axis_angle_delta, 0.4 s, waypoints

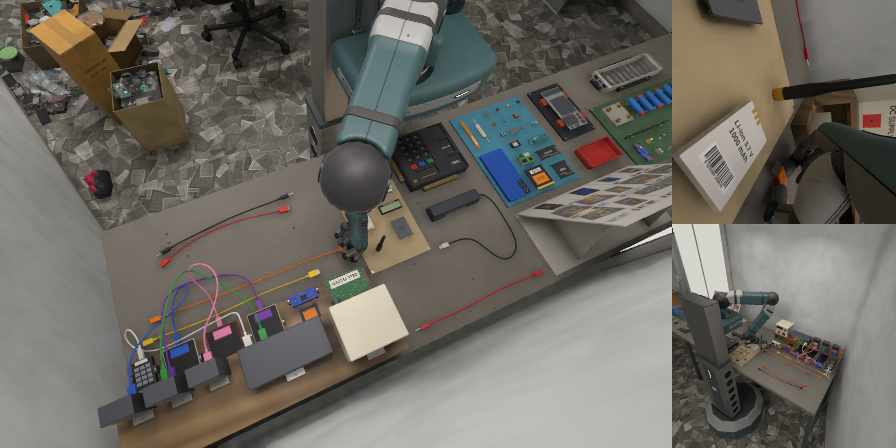R 274 -209 801, -3 -59 -81, 100 -6 0, 4, tips 17 32 106, 18 60 108, 6 43 68. Base. Camera 520 -355 1690, -33 18 -93, 40 92 3

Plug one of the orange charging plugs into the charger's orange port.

position: 0.0 -2.7 0.5; rotation: 0.00 0.00 -1.00 3.7; gripper: 0.3; thumb: 0.0 0.1 -0.1; index: 0.0 -0.2 -0.1; middle: 0.0 0.0 0.0
base: 0.0 0.0 0.0
